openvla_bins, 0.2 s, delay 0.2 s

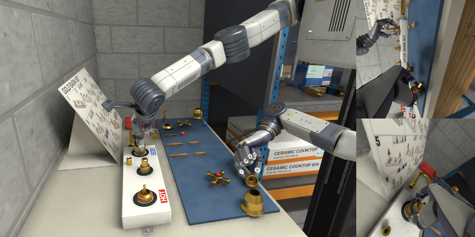R -128 88 755, -2 94 35, -27 -34 90, 30, tips 13 22 124, 24 66 126, 6 68 126, -10 43 56, -22 42 51. L 212 169 677, -5 90 -43, 100 4 -4, 6, tips 15 -33 124, 15 -63 125, 7 -45 63, -10 -43 56, -22 -42 51. Base. Camera 416, 2 -94 -35

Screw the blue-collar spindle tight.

128 128 128 128 128 128 135 129 127 128 128 134 127 128 132 127 128 127 130 129 126 131 128 128 128 128 128 128 0 128 128 128 128 128 128 128 128 128 128 128 128 128 128 128 128 128 128
